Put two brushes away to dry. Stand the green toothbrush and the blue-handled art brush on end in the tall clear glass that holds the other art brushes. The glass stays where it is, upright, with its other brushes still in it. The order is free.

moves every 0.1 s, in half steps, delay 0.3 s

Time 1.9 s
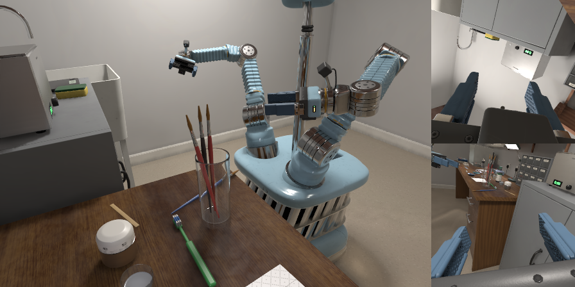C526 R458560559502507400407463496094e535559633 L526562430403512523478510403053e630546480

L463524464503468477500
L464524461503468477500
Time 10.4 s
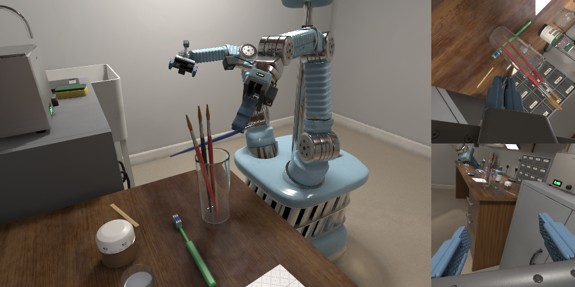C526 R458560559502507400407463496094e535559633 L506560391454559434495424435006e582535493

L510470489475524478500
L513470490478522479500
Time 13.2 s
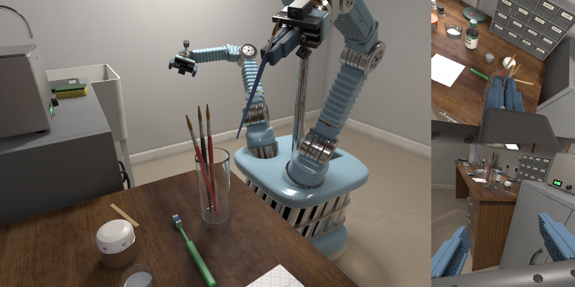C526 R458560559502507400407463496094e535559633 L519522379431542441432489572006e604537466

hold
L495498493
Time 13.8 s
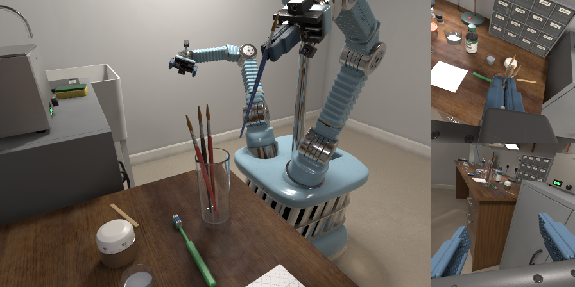C526 R458560559502507400407463496094e535559633 L517521377431543442433493574006e603537464

L459514461502500499500
L466522471503502497500
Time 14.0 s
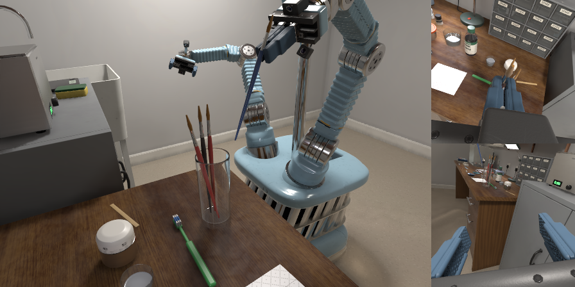C526 R458560559502507400407463496094e535559633 L513522374431543442433493574006e599537460

L473530477504502494500
L476536480508500492500
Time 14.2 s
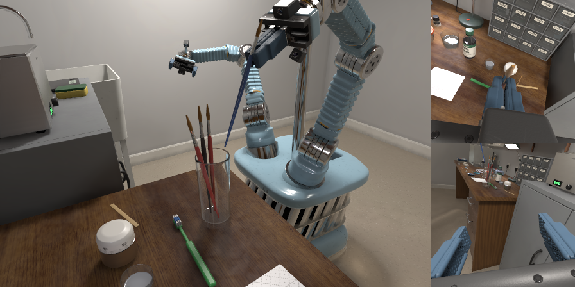C526 R458560559502507400407463496094e535559633 L509523370431543442433493574006e596538455

L476542480510500489500
L473546479515502485500
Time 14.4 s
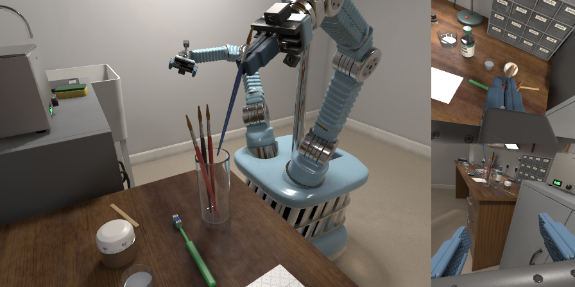C526 R458560559502507400407463496094e535559633 L506526368432546443434493575006e593539452

L473550479518502481500
L474554481519502479500
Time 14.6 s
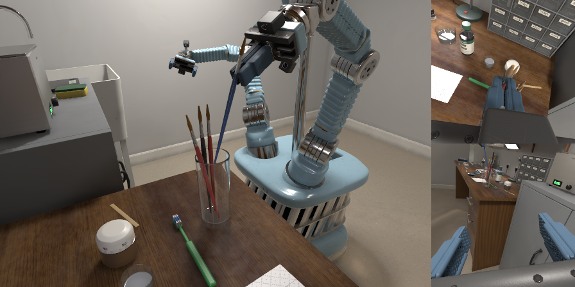C526 R458560559502507400407463496094e535559633 L503531365433550445433493574006e590540448

L478554485517502479500
L484550489514502483500
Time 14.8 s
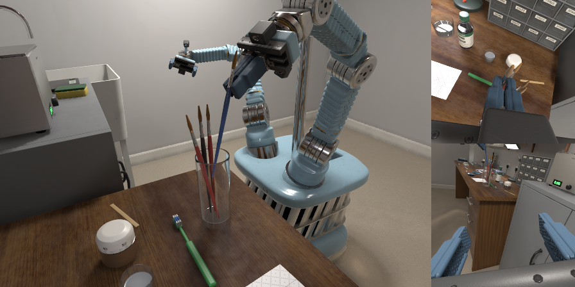C526 R458560559502507400407463496094e535559633 L500536363437558449434493574006e585542443

L491546493511500486500
L495538498508500492500
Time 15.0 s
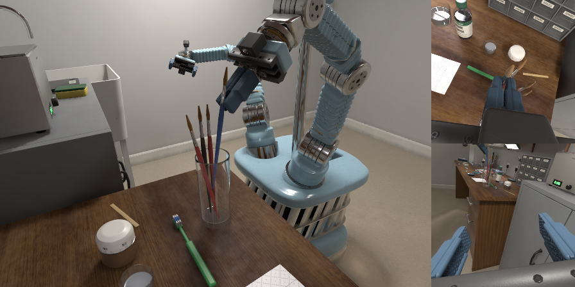C526 R458560559502507400407463496094e535559633 L497542362441566453434493574006e579545439

L498534501505500496500
L501530502503500497500
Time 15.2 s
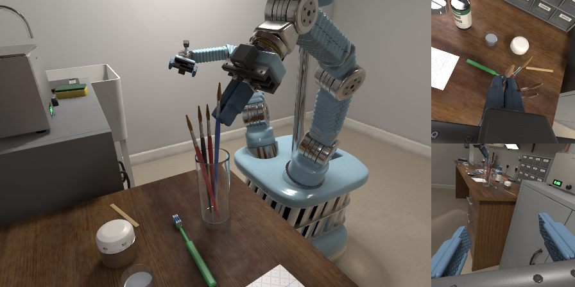C526 R458560559502507400407463496094e535559633 L496547361444571456433493574006e576547436

L501528502503500497500
L501520502503502497500
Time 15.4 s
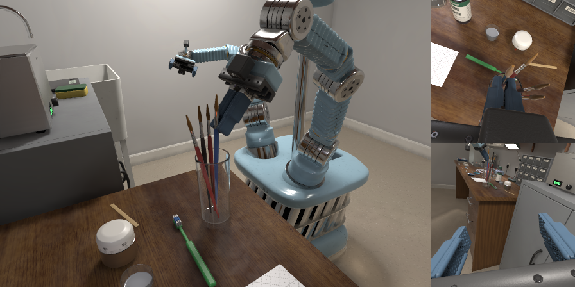C526 R458560559502507400407463496094e535559633 L495551361445572458433493574006e576547436

L501510502
hold
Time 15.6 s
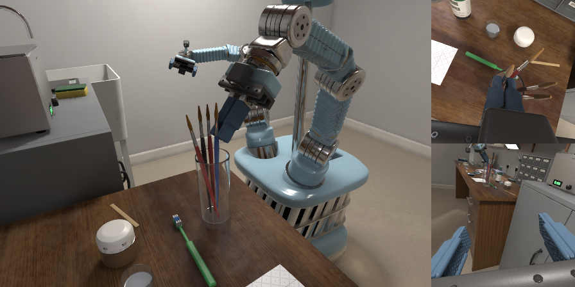C526 R458560559502507400407463496094e535559633 L495554361446573458433493574006e577546436

hold
L502498499
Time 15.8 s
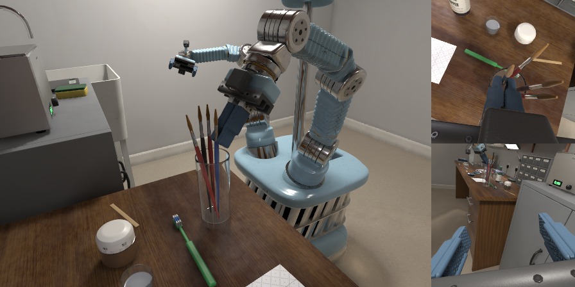C526 R458560559502507400407463496094e535559633 L495556361447574459434493575006e577546436

hold
hold
L503496501500500500513
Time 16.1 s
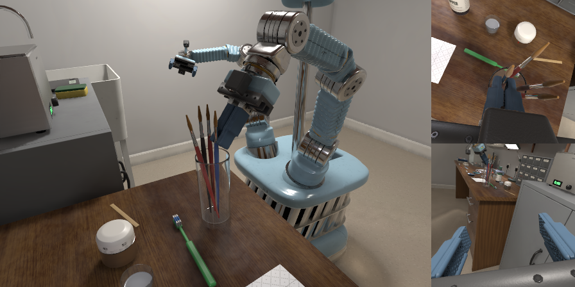C526 R458560559502507400407463496094e535559633 L495556361447574459434493575006e577546436

hold
hold
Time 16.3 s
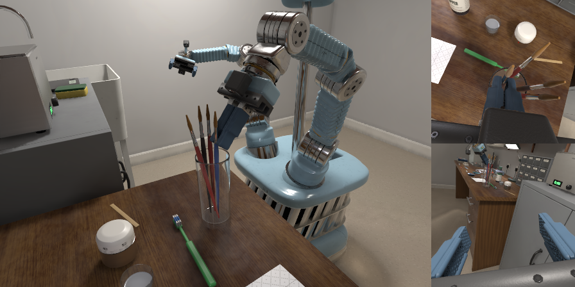C526 R458560559502507400407463496094e535559633 L495556361447574459434493575006e577546436

hold
L503494503
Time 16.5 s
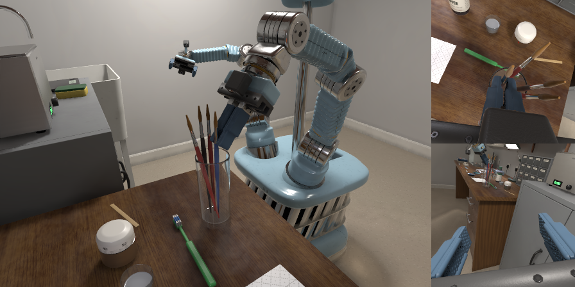C526 R458560559502507400407463496094e535559633 L495556361447574459434493575020e577546436

L507490506
L516482513
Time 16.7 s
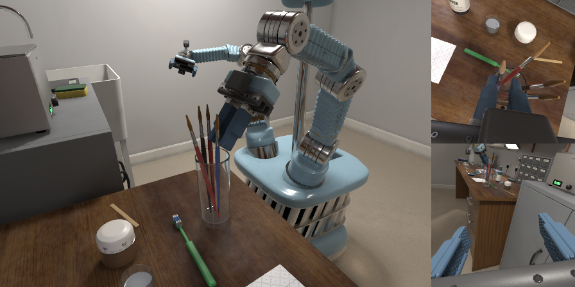C526 R458560559502507400407463496094e535559633 L495556361447574459434493575019e577546436

L525474517
L532466523
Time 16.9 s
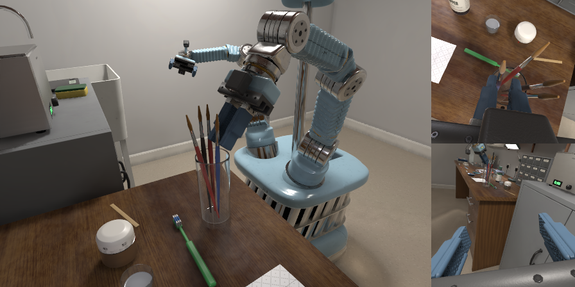C526 R458560559502507400407463496094e535559633 L496556361447574459434493575019e578546437

L535464526
L542464532
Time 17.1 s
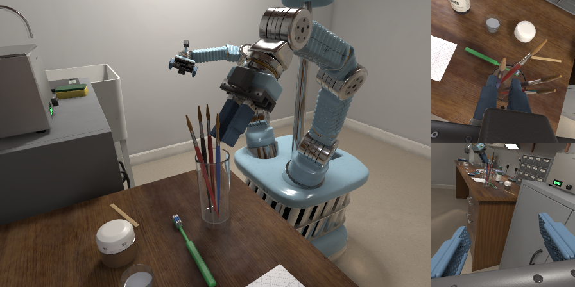C526 R458560559502507400407463496094e535559633 L498553363447574459434493575019e579545438

L552466539
L561468545500500500531
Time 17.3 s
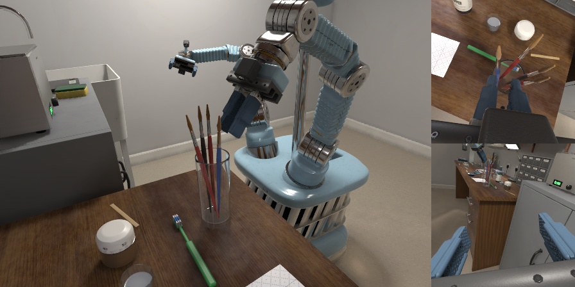C526 R458560559502507400407463496094e535559633 L501550366447574459434493575019e582544440

L571472554
L565480550
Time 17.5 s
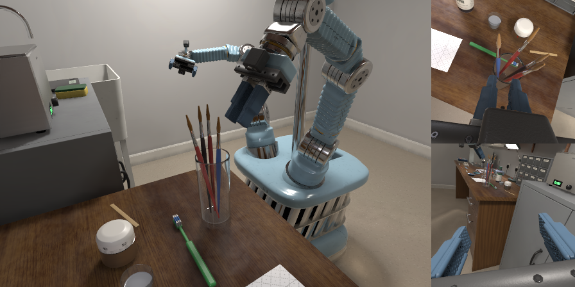C526 R458560559502507400407463496094e535559633 L506547369447574459434494575019e585542444

L551484537
L528492520
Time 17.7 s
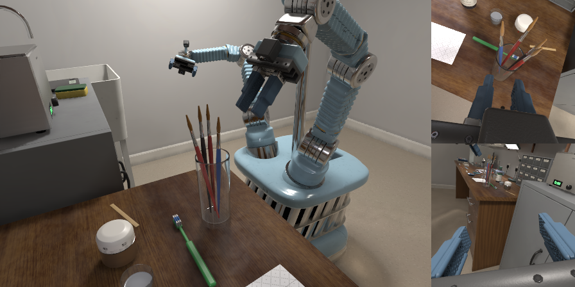C526 R458560559502507400407463496094e535559633 L513544375447574459434494575042e591540450

hold
L505498502
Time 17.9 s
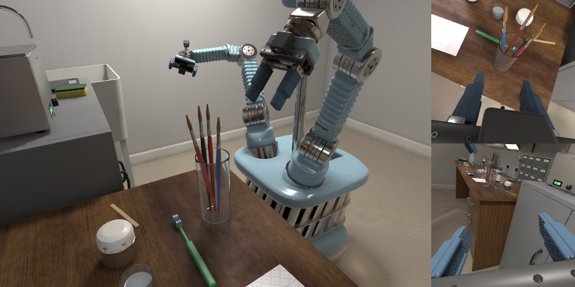C526 R458560559502507400407463496094e535559633 L519542379447574459434494575050e596538455

hold
hold
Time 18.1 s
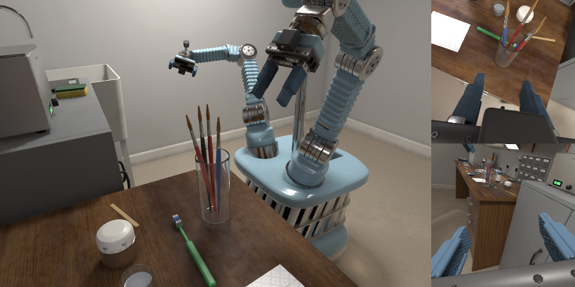C526 R458560559502507400407463496094e535559633 L520542380447574459434493575050e597538456

L500500504499502498490
L496506511499506492500
L493512518496510486500
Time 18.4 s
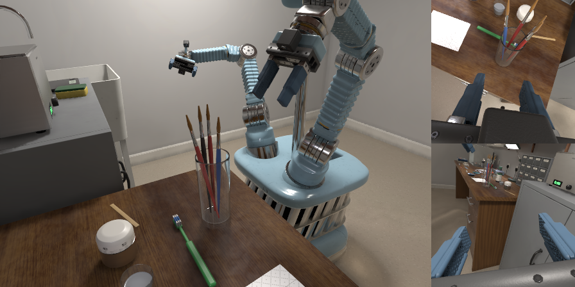C526 R458560559502507400407463496094e535559633 L520542380447574459434493575050e597538456

L490520526494514481500
L487524534493520475500
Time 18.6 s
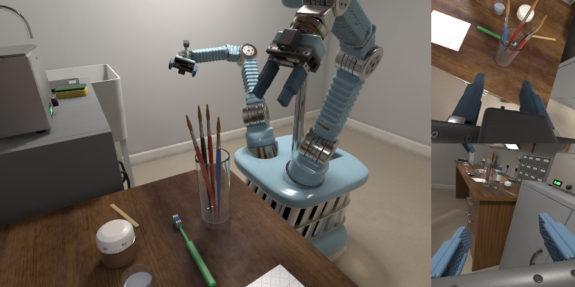C526 R458560559502507400407463496094e535559633 L520543380447575459434494575043e597538456

L484526538492524471500
L483528536491524469500
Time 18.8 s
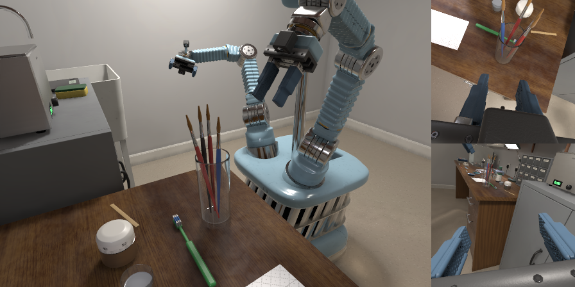C526 R458560559502507400407463496094e535559633 L519544382450577460437499578040e596538456

L485530537491522469500
L484530538492522471500
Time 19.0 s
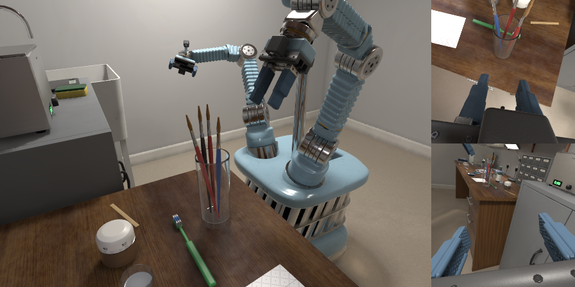C526 R458560559502507400407463496094e535559633 L517547386454580462444507582040e595538455

L484528538492522471500
L485528537492524471500
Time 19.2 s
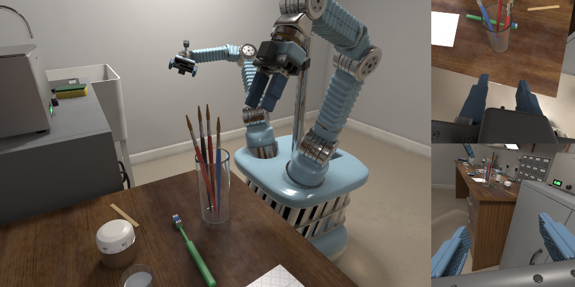C526 R458560559502507400407463496094e535559633 L515550390460584462452516586040e594538455

L485528537491524469500
L485528537491522469500
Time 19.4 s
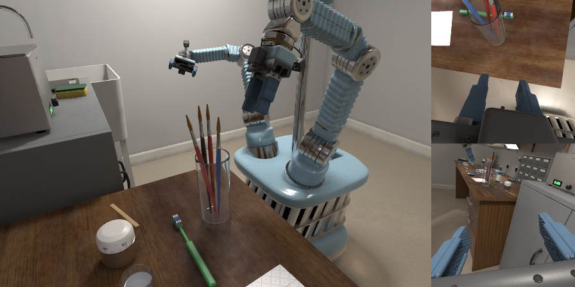C526 R458560559502507400407463496094e535559633 L513554394466586463461523589040e593538454

L485526535492522471500
L485526537492524471500
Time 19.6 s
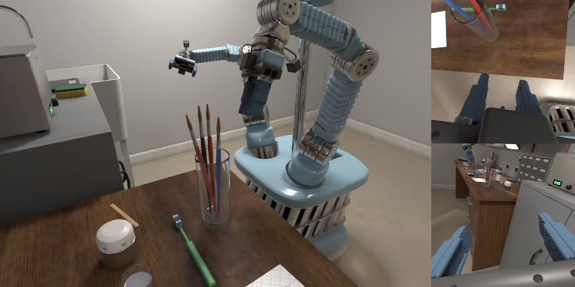C526 R458560559502507400407463496094e535559633 L512557397472588462472530591040e592538453

L485528535494524470500
L485526535491522469500
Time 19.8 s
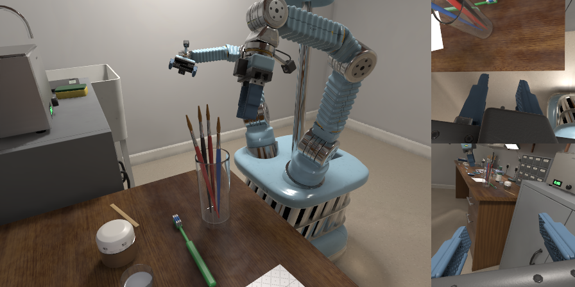C526 R458560559502507400407463496094e535559633 L510560401479590461482536592040e590539452

L481528532491522469500
L478526520492522471500
